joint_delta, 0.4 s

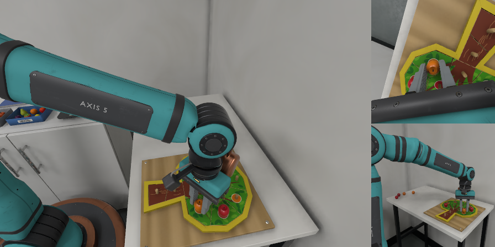R joints 39 -1 114 -6 72 -46, 466 -356 43, -12 -2 -99, -15 99 0, 26. Base. Camera 299 -536 483, 48 64 -60, 78 -62 -4

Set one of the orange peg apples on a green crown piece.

R499502505500493501474 B500500500
